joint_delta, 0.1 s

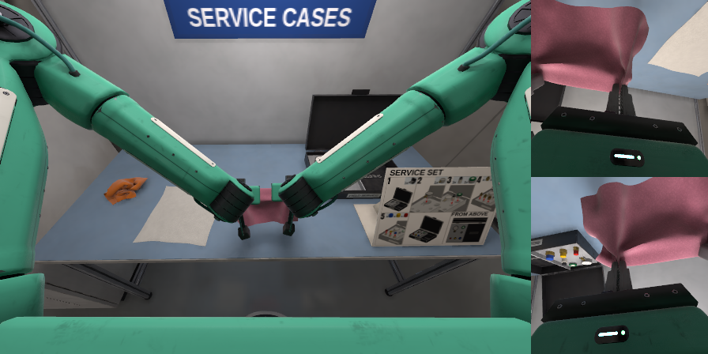R joints 120 16 -130 133 -132 70 -51, 507 -71 217, 69 0 -73, -1 100 0, 2. L joints 118 16 -129 134 -131 73 -49, 498 73 214, 69 1 -73, -3 100 -1, 3. Torso joints 719. Base. Head 0 46. Camera 136 0 661, 69 0 -72, 0 -100 0

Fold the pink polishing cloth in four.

R470503496480553455460498 L470503496481543454470497
